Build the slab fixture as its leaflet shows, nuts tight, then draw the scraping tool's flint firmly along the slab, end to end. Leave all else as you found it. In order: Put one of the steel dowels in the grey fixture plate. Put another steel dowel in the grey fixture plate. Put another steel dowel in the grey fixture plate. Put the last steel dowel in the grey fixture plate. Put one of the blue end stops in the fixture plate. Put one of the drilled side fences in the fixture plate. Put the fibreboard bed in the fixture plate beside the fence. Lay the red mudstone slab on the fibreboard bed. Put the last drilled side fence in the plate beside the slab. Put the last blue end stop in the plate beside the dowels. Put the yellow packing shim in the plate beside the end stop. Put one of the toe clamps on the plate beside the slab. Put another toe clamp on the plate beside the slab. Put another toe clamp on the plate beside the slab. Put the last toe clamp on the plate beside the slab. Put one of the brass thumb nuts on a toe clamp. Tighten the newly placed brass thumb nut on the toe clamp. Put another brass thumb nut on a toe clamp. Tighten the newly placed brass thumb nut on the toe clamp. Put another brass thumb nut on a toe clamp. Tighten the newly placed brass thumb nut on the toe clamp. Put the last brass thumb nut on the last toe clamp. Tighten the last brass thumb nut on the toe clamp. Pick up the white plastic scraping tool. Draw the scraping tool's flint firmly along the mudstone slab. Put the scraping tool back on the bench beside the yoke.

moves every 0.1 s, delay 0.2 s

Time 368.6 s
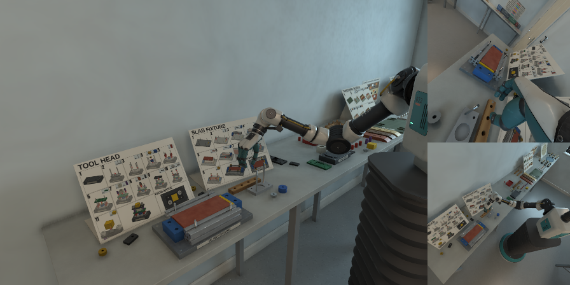C520 R534626530495600497418494444036t515522624i524573625m507572625r490540566l479539560e627597520

B525501520
B533501527
B540501532
B544502535
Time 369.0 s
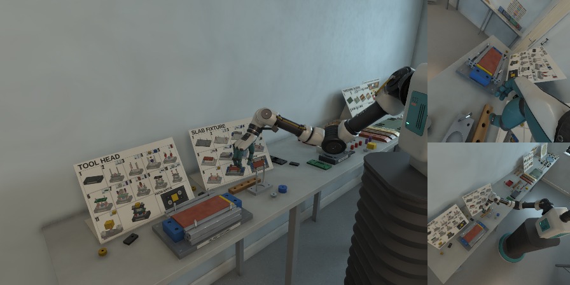C520 R527626527495600497420494441038t515520624i524573625m506573625r490540566l479539560e618597519

B546502537
B546502537
B544502536
B542502534
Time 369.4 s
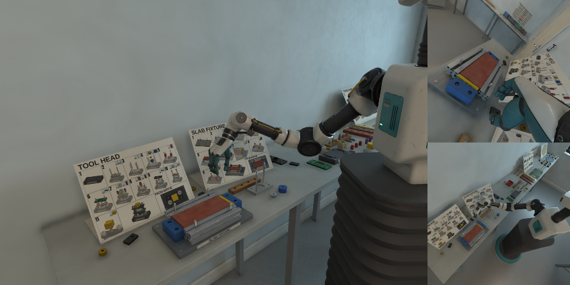C520 R495626513496600496427494432038t515520624i524573625m506573625r490540566l479539560e585597515

B537501530
B530501525
B522500518
B514500511
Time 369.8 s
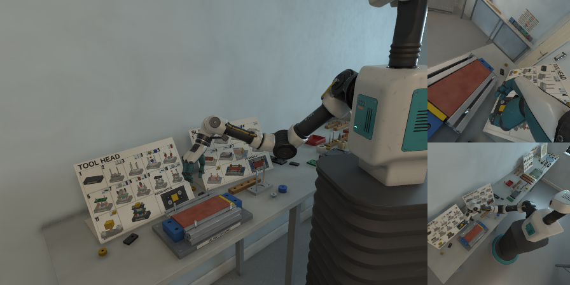C520 R474626500496600496433494426038t515520624i524573625m506573625r490540566l479539560e567597511

hold
hold
hold
hold
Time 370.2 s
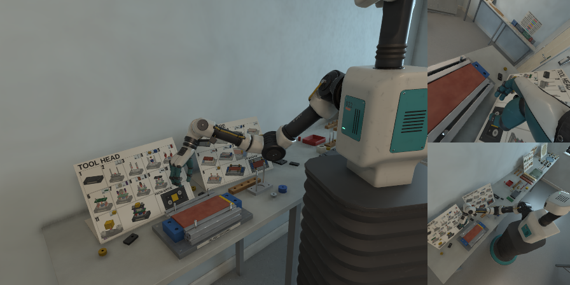C520 R465626494496600496436494424038t515520624i524573625m506573625r490540566l479539560e558598509

hold
hold
hold
hold
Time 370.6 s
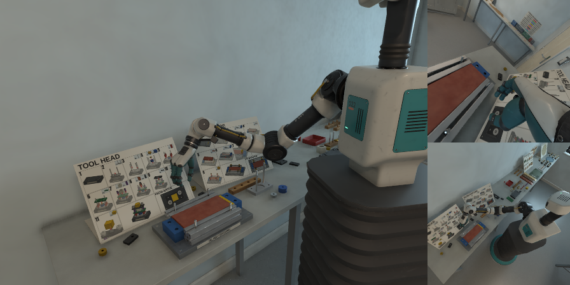C520 R465626494496600496435494424038t515520624i524573625m506573625r490540566l479539560e558597508

hold
R509505510
R516513521501501499500
R523520531501502499500
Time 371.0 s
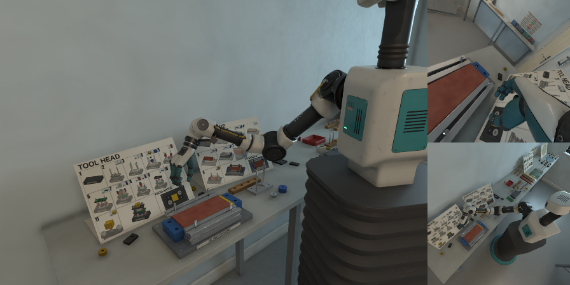C520 R465626494496600496435494424038t515520624i524573625m506573625r490540566l479539560e558597508

R525522533501502499500
R526523534
R525522533501501499500
R524521531501502499500
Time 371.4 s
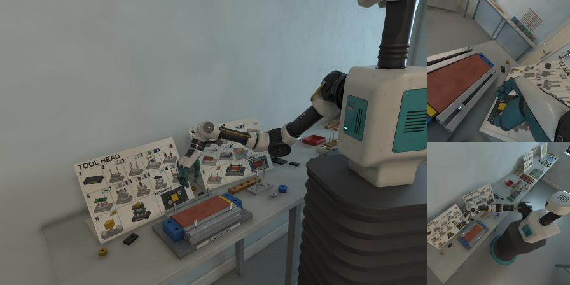C520 R473635507497600497434496425038t515520624i524573625m506573625r490540566l479539560e568596521

R521520527
R516520520501501500500
R511519514
R506512506
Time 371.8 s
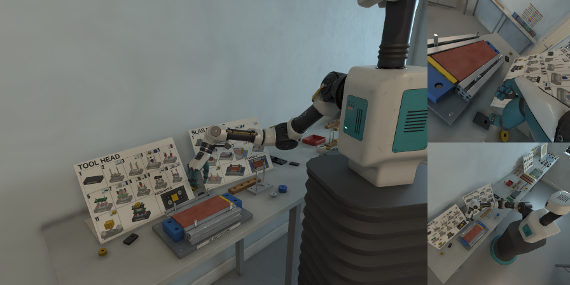C520 R481644520498600498432497426038t515520624i524573625m506573625r490540566l479539560e576593528

hold
hold
hold
hold
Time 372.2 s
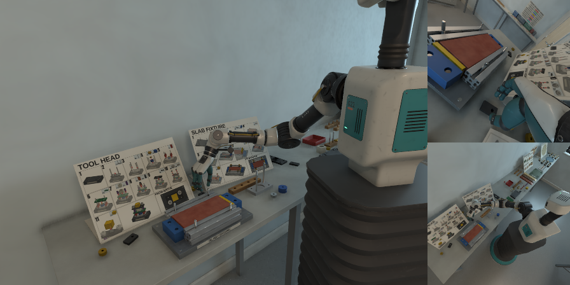C520 R483648522498600498432497426038t515520624i524573625m506573625r490540566l479539560e577594529

hold
R500498499
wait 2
R500499498
R500502498
R501504499500500499500
R501505499
